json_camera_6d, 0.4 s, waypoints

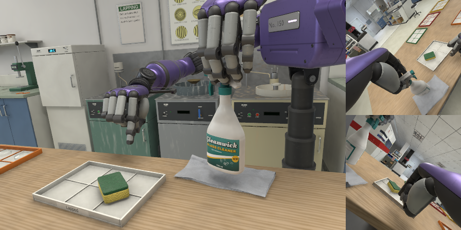R -145 77 816, -6 94 -34, -20 -35 -92, 0, tips 37 77 140, 30 82 217, 10 76 130, -17 71 116, -39 68 104. L 125 -103 608, 5 97 25, 69 -21 69, 18, tips 27 -60 217, 36 -104 219, 7 -104 219, -22 -97 212, -48 -102 191. Camera 373, -7 -96 -26
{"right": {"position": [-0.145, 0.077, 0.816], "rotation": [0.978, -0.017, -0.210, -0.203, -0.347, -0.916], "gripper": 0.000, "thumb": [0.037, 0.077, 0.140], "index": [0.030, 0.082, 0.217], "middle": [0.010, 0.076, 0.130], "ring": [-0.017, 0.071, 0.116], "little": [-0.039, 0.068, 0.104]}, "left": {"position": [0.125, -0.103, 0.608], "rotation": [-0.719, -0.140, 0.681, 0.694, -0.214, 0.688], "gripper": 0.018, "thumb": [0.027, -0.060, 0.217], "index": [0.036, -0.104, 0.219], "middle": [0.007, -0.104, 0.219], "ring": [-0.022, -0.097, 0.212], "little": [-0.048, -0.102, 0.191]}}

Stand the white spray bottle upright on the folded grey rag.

{"right": {"position": [-0.146, 0.077, 0.817], "rotation": [0.977, -0.014, -0.211, -0.203, -0.347, -0.916], "gripper": 0.000, "thumb": [0.037, 0.077, 0.140], "index": [0.030, 0.084, 0.218], "middle": [0.010, 0.076, 0.130], "ring": [-0.017, 0.071, 0.116], "little": [-0.039, 0.068, 0.104]}, "left": {"position": [0.126, -0.079, 0.651], "rotation": [-0.760, -0.120, 0.639, 0.647, -0.244, 0.723], "gripper": 0.003, "thumb": [0.028, -0.091, 0.206], "index": [0.035, -0.084, 0.212], "middle": [0.007, -0.093, 0.214], "ring": [-0.021, -0.097, 0.212], "little": [-0.048, -0.102, 0.191]}}
